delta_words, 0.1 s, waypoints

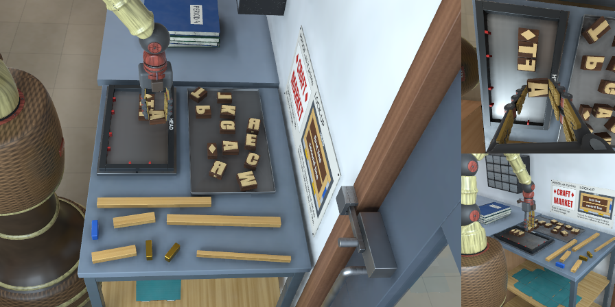R -124 1111 1072, 0 100 0, 98 0 22, 49. Base. Camera 1197, 7 77 64, 100 -9 0

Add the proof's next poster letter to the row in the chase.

R left 33 down 6 away 4 cw 8 close 9 B500500500
